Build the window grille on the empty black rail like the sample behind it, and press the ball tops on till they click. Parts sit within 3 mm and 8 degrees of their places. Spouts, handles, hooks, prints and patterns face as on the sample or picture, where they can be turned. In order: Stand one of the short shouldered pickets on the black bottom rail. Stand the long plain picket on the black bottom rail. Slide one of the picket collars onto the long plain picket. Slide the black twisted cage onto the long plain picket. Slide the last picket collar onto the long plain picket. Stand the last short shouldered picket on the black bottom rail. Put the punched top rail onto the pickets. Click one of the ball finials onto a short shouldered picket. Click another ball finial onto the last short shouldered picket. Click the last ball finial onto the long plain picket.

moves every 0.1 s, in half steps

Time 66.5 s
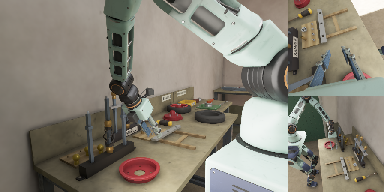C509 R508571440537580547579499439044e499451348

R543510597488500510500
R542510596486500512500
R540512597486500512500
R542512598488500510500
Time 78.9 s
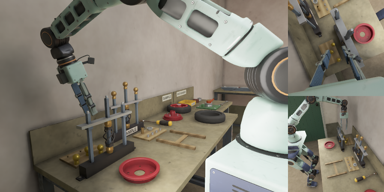C509 R445544426528593522567498426046e497457363

R467594526501522502500
R468594524501522502500
R474590522500518503500
R480582517500514503500
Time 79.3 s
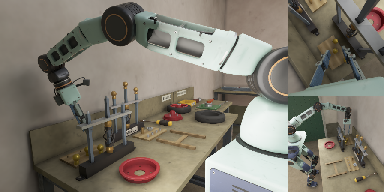C509 R438564431531594518554498416046e489477372

R488564510501510502500
R493546504
R497524503
R498508501
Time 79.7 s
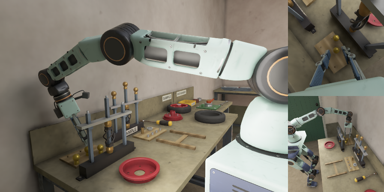C509 R437575433531594517550499413046e487487375

hold
hold
R500502500
R503514500
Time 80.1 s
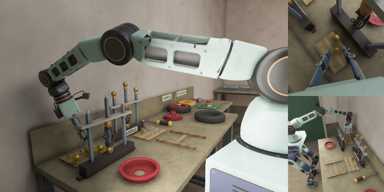C509 R437575433531594517550499414046e487486375

R504528502
R505536503
R507538505
R505534503
